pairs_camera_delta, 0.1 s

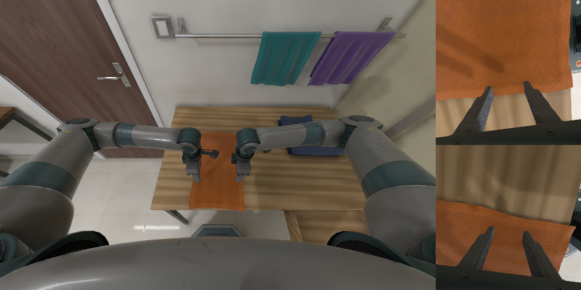R 98 136 691, 0 58 81, -2 81 -58, 56. L -93 135 692, 0 58 82, -1 82 -58, 60. Base. Head 0 54. Camera 1483, 0 -58 -82

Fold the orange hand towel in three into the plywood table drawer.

R: position x=+2 y=+22 z=+19 rotation rx=-0.1 ry=+0.5 rz=+0.8 | L: position x=+0 y=+19 z=+21 rotation rx=-0.1 ry=+0.5 rz=+0.8 grip=-3 | base forward=+0 left=+0 turn_left=+0.0 | head pan=+0.0 tilt=-0.1
